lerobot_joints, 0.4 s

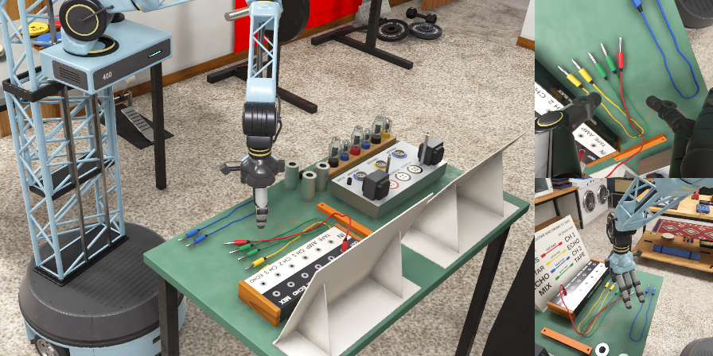R joints -32 66 -54 104 -107 -52 -8, 715 -62 114, 2 3 -100, -64 77 1, 71, tips 0 -48 176, 30 125 157, 0 47 178, -30 125 157. Torso joints 647. Base. Camera 1485 -1293 1184, -43 71 -55, 83 55 5
{"j1.pos": -32.0, "j2.pos": 66.0, "j3.pos": -53.7, "j4.pos": 104.1, "j5.pos": -107.0, "j6.pos": -52.1, "j7.pos": -8.5, "grip.pos": 47, "thumb_x.pos": 0.0, "thumb_y.pos": -48.1, "thumb_z.pos": 176.4, "index_x.pos": 30.3, "index_y.pos": 124.7, "index_z.pos": 157.1, "middle_x.pos": 0.0, "middle_y.pos": 46.5, "middle_z.pos": 177.8, "ring_x.pos": -30.3, "ring_y.pos": 124.7, "ring_z.pos": 157.0, "t1.pos": 647.1, "forward.pos": 0.0, "left.pos": 0.0, "turn_left.pos": 0.0}

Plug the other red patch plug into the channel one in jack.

{"j1.pos": -35.0, "j2.pos": 71.0, "j3.pos": -54.7, "j4.pos": 101.8, "j5.pos": -114.1, "j6.pos": -55.4, "j7.pos": -0.9, "grip.pos": 47, "thumb_x.pos": 0.0, "thumb_y.pos": -49.2, "thumb_z.pos": 175.4, "index_x.pos": 30.3, "index_y.pos": 124.9, "index_z.pos": 156.8, "middle_x.pos": 0.0, "middle_y.pos": 46.4, "middle_z.pos": 177.9, "ring_x.pos": -30.3, "ring_y.pos": 124.8, "ring_z.pos": 157.3, "t1.pos": 647.2, "forward.pos": 0.1, "left.pos": 0.0, "turn_left.pos": 0.0}
